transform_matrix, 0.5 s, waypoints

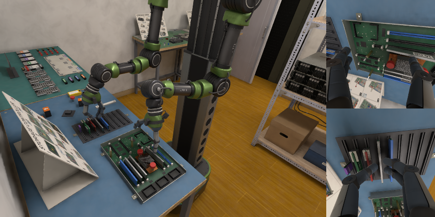R 531 -187 64, -5 1 -100, -99 10 5, 12, tips 0 -15 145, 12 14 147, -12 14 146. L 460 124 87, 10 -27 -96, 14 96 -26, 126, tips 0 75 145, 12 -74 146, -12 -74 146. Base. Camera 908 609 702, -62 -55 -57, -70 71 7
right matrix: -0.097 -0.994 -0.052 0.531 -0.995 0.097 0.012 -0.187 -0.007 0.053 -0.999 0.064; gripper: 0.012; thumb: 0.000 -0.015 0.145; index: 0.012 0.014 0.147; middle: -0.012 0.014 0.146
left matrix: -0.985 0.138 0.104 0.460 0.105 0.956 -0.272 0.124 -0.137 -0.257 -0.957 0.087; gripper: 0.126; thumb: 0.000 0.075 0.145; index: 0.012 -0.074 0.146; middle: -0.012 -0.074 0.146
base: 0.000 0.000 0.000

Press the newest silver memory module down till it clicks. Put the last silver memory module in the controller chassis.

right matrix: -0.106 -0.993 -0.054 0.530 -0.994 0.106 0.005 -0.187 0.001 0.055 -0.999 0.050
left matrix: -0.985 0.139 0.104 0.458 0.106 0.956 -0.274 0.123 -0.137 -0.259 -0.956 0.077; thumb: 0.000 0.075 0.146; middle: -0.012 -0.073 0.147
